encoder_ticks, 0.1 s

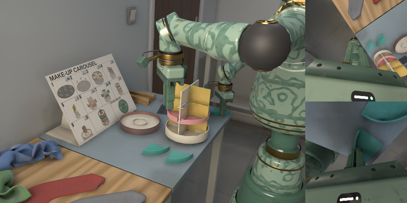R joints 35 50 -80 109 67 -84 -128, 295 -236 798, 0 -1 -100, 60 -80 1, 4. L joints 108 87 -109 125 121 -104 -71, 330 399 1083, 0 -1 -100, 63 -78 0, 18. Torso joints 430. Base. Camera 33 1161 1440, 38 -84 -40, -90 -43 3
2446,2616,1143,3288,2805,1090,592,4,3275,3042,811,3468,3425,866,1237,18,430,0,0,2048

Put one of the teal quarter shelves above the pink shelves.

2452,2623,1145,3304,2815,1078,600,0,3275,3042,811,3468,3425,866,1237,18,430,0,0,2048
